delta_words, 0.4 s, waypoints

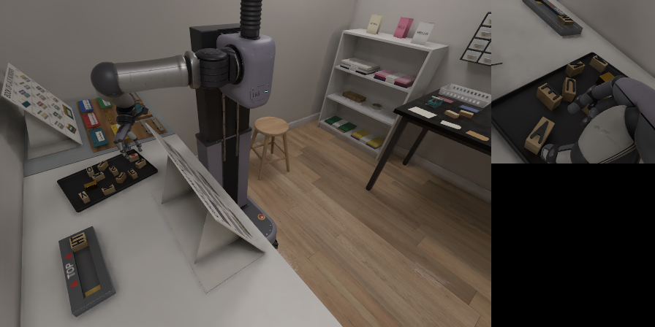R -412 556 729, 41 88 -21, -46 0 -89, 29, tips 13 11 104, 13 68 105, 5 36 62, -8 34 55. Base. Camera 1416, 3 63 78, 100 -4 0

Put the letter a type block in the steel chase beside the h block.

R right 17 down 27 near 8 open 1t500500500i500500500m500500500r500500500 B500500500
